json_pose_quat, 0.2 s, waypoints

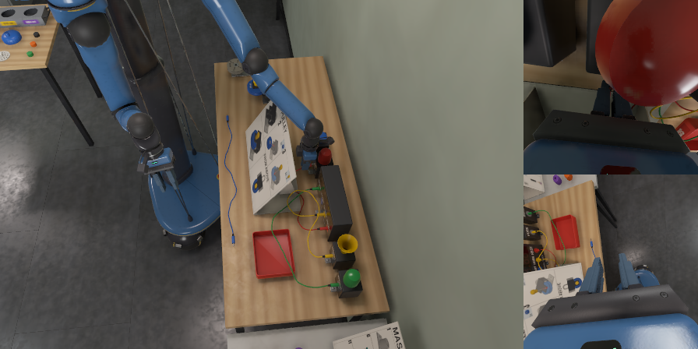R 403 -316 313, 42 -13 -90, -64 -75 -19, 30. L 602 182 53, 1 -8 -100, 72 -69 6, 10. Base. Camera 1040 -601 1379, -35 40 -85, 76 65 0
{"right": {"position": [0.403, -0.316, 0.313], "rotation": [0.016, -0.907, 0.355, -0.224], "gripper": 0.030}, "left": {"position": [0.602, 0.182, 0.053], "rotation": [0.038, 0.920, 0.389, -0.012], "gripper": 0.010}, "base": [0.000, 0.000, 0.000]}

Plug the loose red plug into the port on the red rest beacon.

{"right": {"position": [0.404, -0.315, 0.313], "rotation": [0.015, -0.907, 0.355, -0.224]}, "left": {"position": [0.608, 0.187, 0.054], "rotation": [0.038, 0.920, 0.389, -0.009], "gripper": 0.000}}
